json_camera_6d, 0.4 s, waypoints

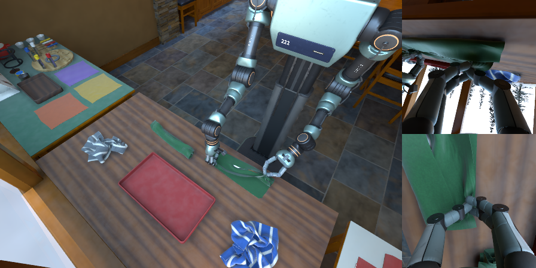R 70 149 1064, 10 74 67, -62 57 -54, 0, tips 0 -3 142, 12 1 143, -12 6 144. L 324 194 980, -72 67 18, 59 73 -35, 0, tips 0 4 142, 12 -5 146, -12 -6 145. Base. Camera 1724, 0 -62 -78
{"right": {"position": [0.070, 0.149, 1.064], "rotation": [0.777, 0.359, -0.517, -0.621, 0.569, -0.539], "gripper": 0.000, "thumb": [0.000, -0.003, 0.142], "index": [0.012, 0.001, 0.143], "middle": [-0.012, 0.006, 0.144]}, "left": {"position": [0.324, 0.194, 0.980], "rotation": [0.367, 0.142, 0.919, 0.592, 0.727, -0.349], "gripper": 0.000, "thumb": [0.000, 0.004, 0.142], "index": [0.012, -0.005, 0.146], "middle": [-0.012, -0.006, 0.145]}, "base": [0.000, 0.000, 0.000]}

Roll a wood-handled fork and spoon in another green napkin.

{"right": {"position": [0.071, 0.146, 1.066], "rotation": [0.783, 0.339, -0.522, -0.614, 0.556, -0.560], "gripper": 0.000, "thumb": [0.000, 0.010, 0.135], "index": [0.012, -0.008, 0.139], "middle": [-0.012, -0.007, 0.139]}, "left": {"position": [0.324, 0.194, 0.980], "rotation": [0.367, 0.142, 0.919, 0.592, 0.727, -0.349], "gripper": 0.000, "thumb": [0.000, -0.009, 0.135], "index": [0.012, 0.007, 0.139], "middle": [-0.012, 0.006, 0.139]}, "base": [0.000, 0.000, 0.000]}
